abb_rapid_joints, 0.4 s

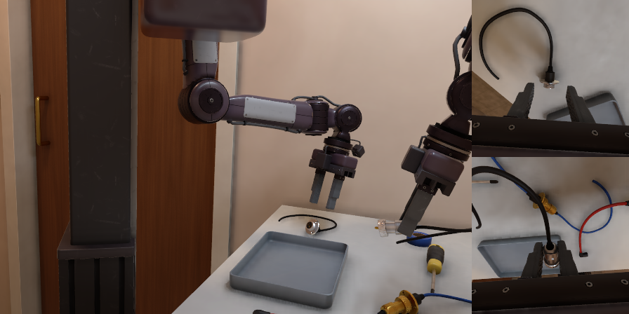R joints 70 50 -101 104 -69 0 -5, 347 -180 975, -26 17 -95, -56 -83 0, 20. L joints -1 -8 11 90 -23 -103 -148, 392 204 900, -23 -8 -97, 32 -95 0, 46. Torso joints 930. Base. Camera -62 -723 1177, 24 96 -17, 97 -23 5
T_ROB_R: MoveAbsJ [70.1,50.0,-100.6,103.7,-69.1,-0.2,-4.7], vmax, fine, tool0;
T_ROB_R: g_MoveTo 20.3;
T_ROB_L: MoveAbsJ [-1.0,-7.7,10.7,90.3,-23.1,-103.0,-148.0], vmax, fine, tool0;
T_ROB_L: g_MoveTo 46.5;
Set_torso [929.8];
Set_base [0.0,0.0,0.0];

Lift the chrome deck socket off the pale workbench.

T_ROB_R: g_MoveTo 0.0;
T_ROB_L: MoveAbsJ [0.4,-7.7,11.6,87.2,-23.0,-103.1,-148.6], vmax, fine, tool0;
T_ROB_L: g_MoveTo 37.5;
Set_base [0.0,0.1,0.0];
